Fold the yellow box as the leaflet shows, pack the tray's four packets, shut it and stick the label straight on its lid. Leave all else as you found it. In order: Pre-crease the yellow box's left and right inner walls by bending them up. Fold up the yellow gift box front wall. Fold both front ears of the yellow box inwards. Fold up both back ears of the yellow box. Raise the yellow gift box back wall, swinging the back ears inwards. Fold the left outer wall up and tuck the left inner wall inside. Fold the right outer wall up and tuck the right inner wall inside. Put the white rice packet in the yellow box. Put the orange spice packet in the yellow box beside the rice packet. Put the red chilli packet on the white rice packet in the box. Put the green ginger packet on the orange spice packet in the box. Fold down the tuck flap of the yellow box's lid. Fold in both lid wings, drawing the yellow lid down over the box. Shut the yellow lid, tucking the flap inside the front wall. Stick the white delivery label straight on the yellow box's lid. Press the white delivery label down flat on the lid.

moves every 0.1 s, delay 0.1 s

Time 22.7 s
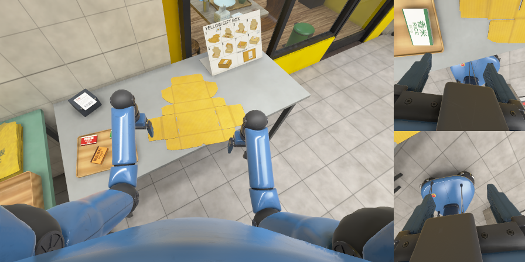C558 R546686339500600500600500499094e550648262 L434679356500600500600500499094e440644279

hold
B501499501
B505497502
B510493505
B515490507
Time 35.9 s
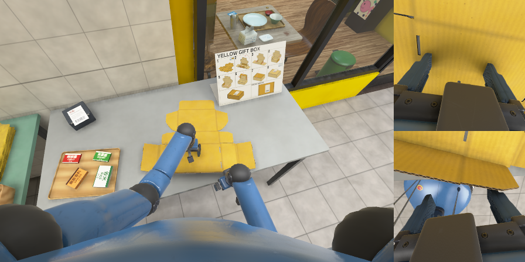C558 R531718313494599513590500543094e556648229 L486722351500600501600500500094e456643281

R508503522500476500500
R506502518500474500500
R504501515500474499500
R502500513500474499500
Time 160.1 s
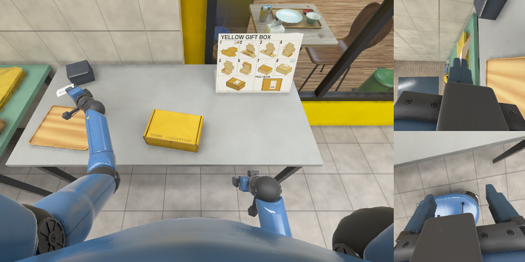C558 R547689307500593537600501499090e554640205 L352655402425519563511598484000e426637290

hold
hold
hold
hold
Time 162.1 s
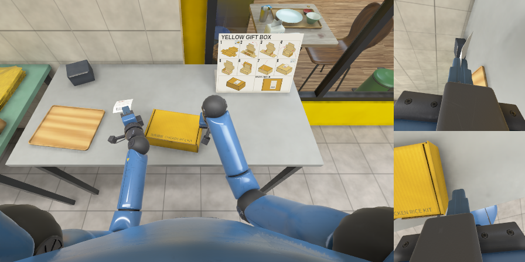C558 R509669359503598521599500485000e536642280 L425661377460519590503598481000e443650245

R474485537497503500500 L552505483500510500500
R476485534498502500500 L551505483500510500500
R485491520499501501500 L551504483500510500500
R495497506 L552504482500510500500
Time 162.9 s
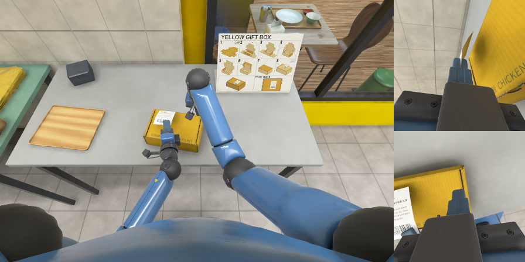C558 R500663373503598517598500482000e529633295 L470665362487518598497598482000e436649237

L529503490
L510501497500502499500
hold
hold
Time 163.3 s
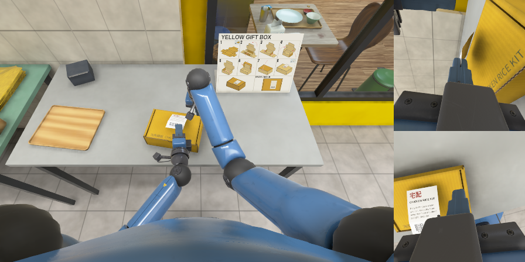C558 R500663373503598517598500482000e529633295 L478666359492518598497598481000e435649237

hold
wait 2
L500499499
hold
hold
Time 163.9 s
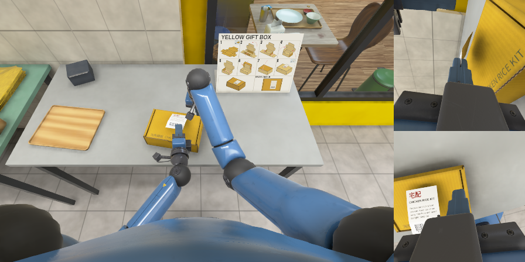C558 R500663373503598517598500482000e529633295 L478666359492518598497598481000e435649237

hold
R486503502497500500500 L500509500
R471507505493500501500 L501518501498499501500
R466508506492500501500 L500518499495499501500
R467509506493500501500 L499516496493500501500
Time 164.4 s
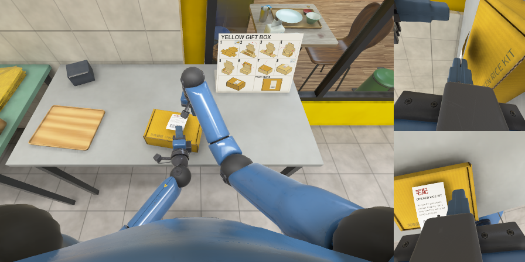C558 R492665375502599510598500482000e523627301 L478671359491521597496598479000e436649238

R468510506493500502500 L499514496490500502500
R473512504494500502500 L500511497487500502500
R483517502497500501500 L500506498491500501500
R494521501499500501500 L500502499
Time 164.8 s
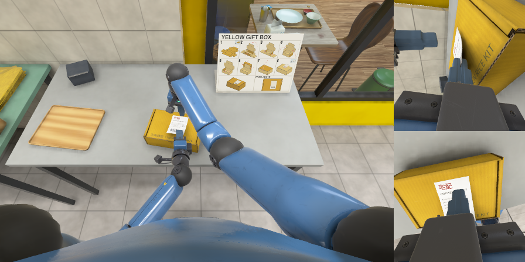C558 R480670377501600501598499482000e518619306 L478676358490534594494594466000e436649239

R499521501
R500518500
R500515500
R500513500
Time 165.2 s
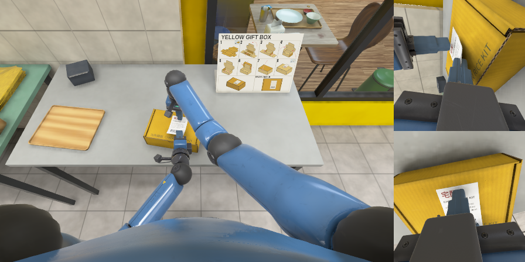C558 R478679377500600500598500482000e517617307 L478677357490536593494593463000e436649239

R500508500
hold
hold
L500498499500501500510
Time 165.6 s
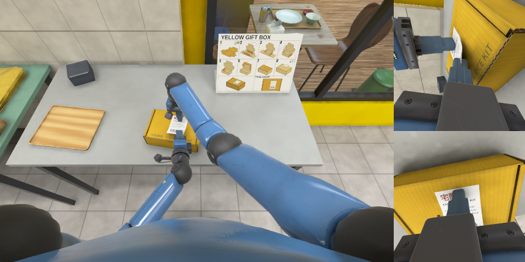C558 R478681378500600501598500482000e516617308 L477677358490536593494593463000e436649240

L500496499
hold
L500499497
L498498488
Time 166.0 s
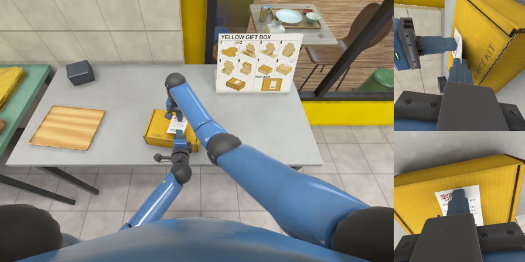C558 R478680378500600501598500481000e516617308 L477676358491536593493593464010e436649239

L496497480
L494495474
L492493471500500500540
L484492472500500500540
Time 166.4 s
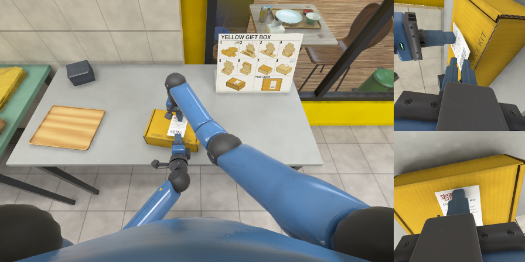C558 R478681378500600501598500481000e516617308 L476674350491536593493593464011e430648234

L474492476500500500536
L462494488
R500506500 L453497499
R500499500 L451498504499500500500
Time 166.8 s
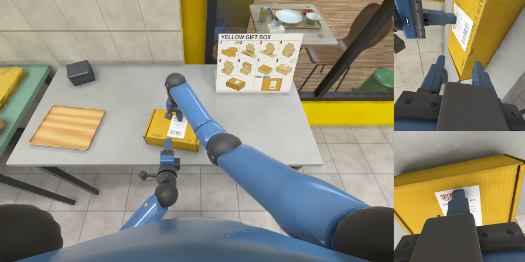C558 R478681378500600501598500481000e516617308 L465671339491536593493593464051e422643221

R500492498 L454497504
R497492483 L471497502501499500500
R494499467 L490498499
R496508473
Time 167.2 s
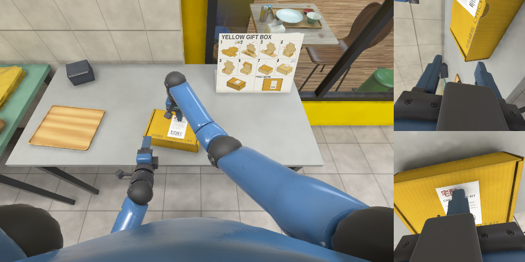C558 R477678374500600500598500482000e517620304 L447669339491536593494593463060e433640207

R499512490
R499510499
hold
R500499500
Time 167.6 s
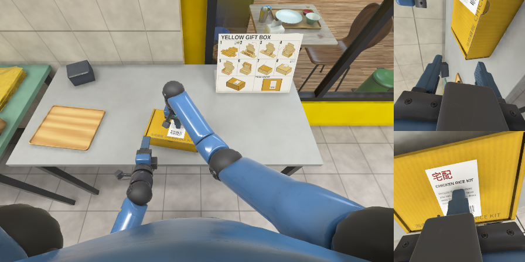C558 R476681368500600501598500482000e518625300 L446669340491536593494593464060e433640209

R499492498 L499501502
R496492485
R494498469
R497507474
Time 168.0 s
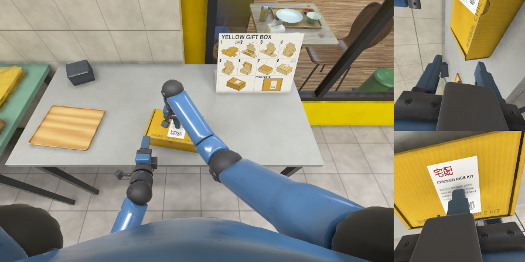C558 R475679364500600500598500482000e518627297 L446670339491536593494593463060e433640207

R499513490
R500511499
R500506501499500500540
R500499501499500500540
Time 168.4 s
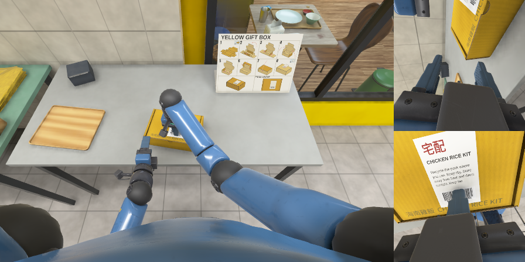C558 R474681359500600501598500482000e519631293 L446669340491536593494593464060e433640209

R500491501499500500540
R500491501500500500540
R500498500500500500540
R501507499500500500534
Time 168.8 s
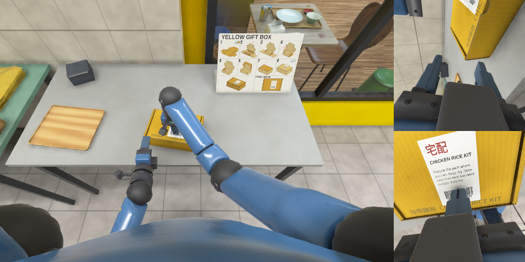C558 R474679358500600500598500482017e519630292 L446670340491536593494593463060e433640207

R501512499
R500510500
L500500501
R500499500
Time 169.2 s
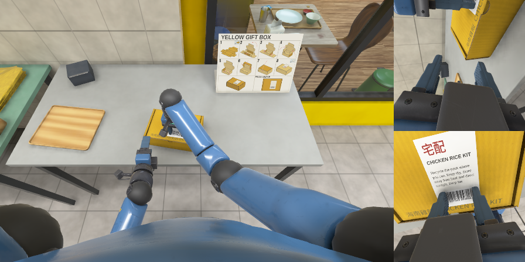C558 R474681359500600501598500482044e519631293 L446669340491536593494593464060e433640208

R500491502
R502491517
R506497531
R505506524
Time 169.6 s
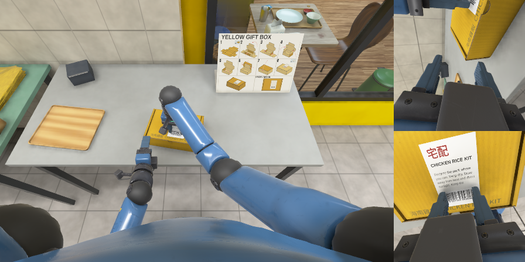C558 R475679363500600500598500482044e518627298 L447669340491536593494593464060e433640208

R502512509
R500509501
hold
R500499498
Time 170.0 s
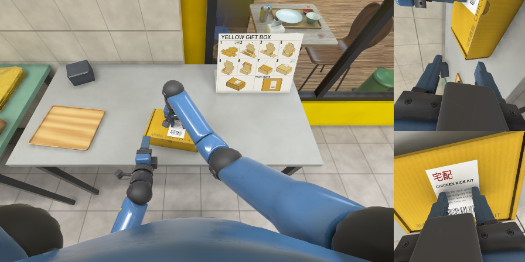C558 R476681369500600501598500481044e518625300 L446669340491536593494593464060e433640208

R501492500
R503491516
R505497530
R504506524
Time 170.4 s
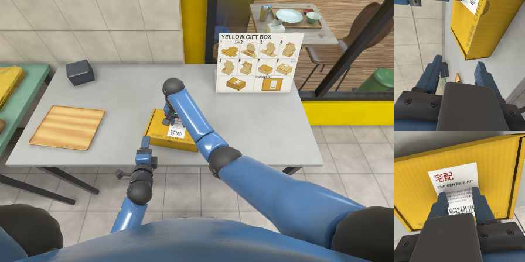C558 R477679371500600500598500482044e518623302 L446669340491536593494593464060e433640208

R502512509
R500510501
hold
hold
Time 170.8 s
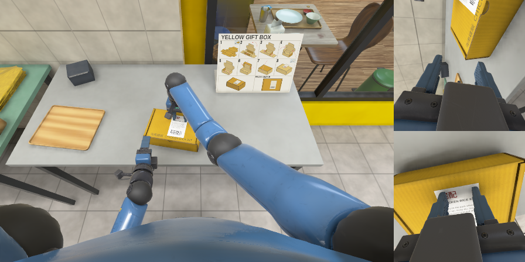C558 R478681378500600501598500482044e516617308 L446669340491536593494593464060e433640209

hold
hold
hold
L499501502
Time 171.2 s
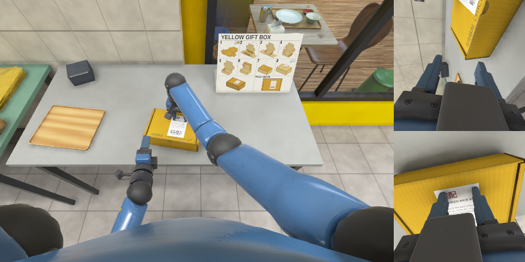C558 R478681378500600501598500482044e516617308 L446669340491536593494593464060e433640209

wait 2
L500500502
hold
R501505498499500500526
R503489498
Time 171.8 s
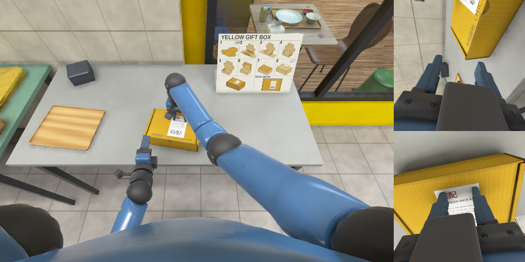C558 R478681378500600501598500482044e516617308 L446669340491536593494593464060e433640209

R507472496500500500500
R520471491503500500500
R536485483505500499500
R543494479506500499500
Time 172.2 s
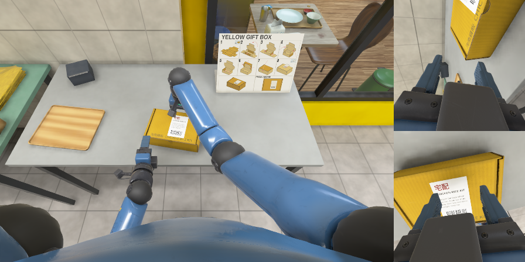C558 R484671374500600504598500482070e520622303 L446669340491536593494593464060e434640208

R544498479506500499500
R544499481506500498500
R544499481506500498500
R544499480506500498500
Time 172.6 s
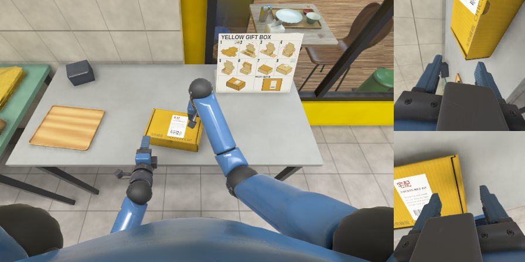C558 R503670366502599514598501482070e531636290 L446669340491536593494593464060e433640208

R543499480506501498500
R527499487
R509500495501500499500
hold
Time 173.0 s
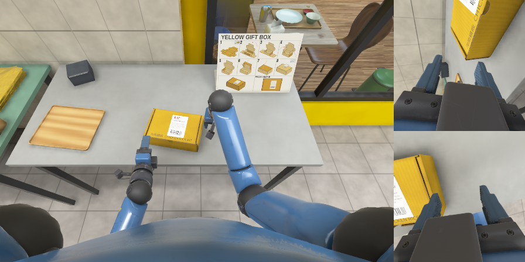C558 R518670359503598521598501481070e539644278 L446669340491536593494593464060e433640209

hold
R500500501
hold
hold
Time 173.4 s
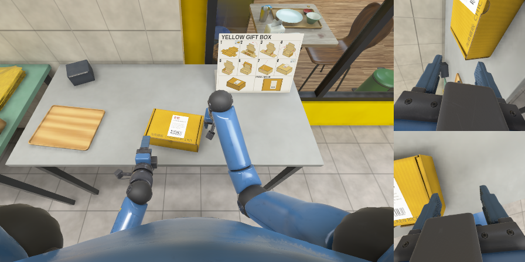C558 R518670359504598521598500482070e540644277 L446669340491536593494593464060e433640208

hold
hold
hold
hold
hold
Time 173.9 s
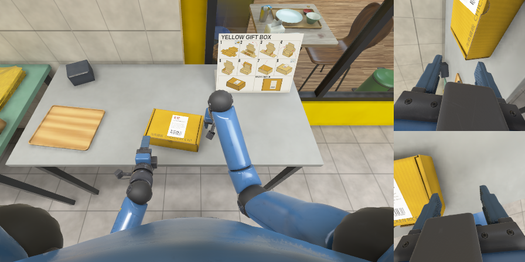C558 R518670359504598521598500482070e540644278 L446669340491536593494593464060e433640208

hold
hold
hold
hold
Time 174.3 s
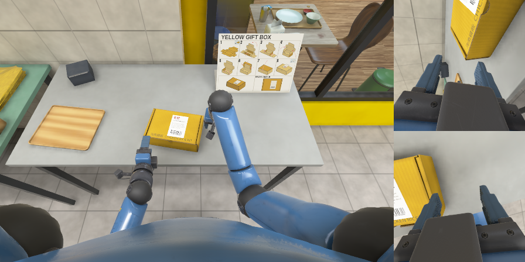C558 R518670359504598521598500482070e540644278 L446669340491536593494593464060e433640208

hold
hold
hold
hold
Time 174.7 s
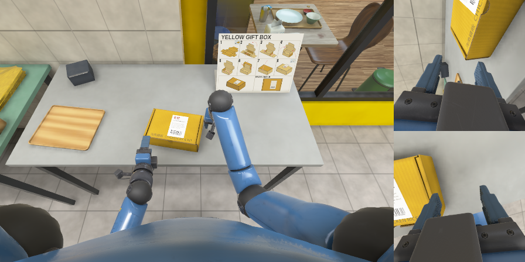C558 R518670359504598521598500482070e540644278 L446669340491536593494593464060e433640208

done
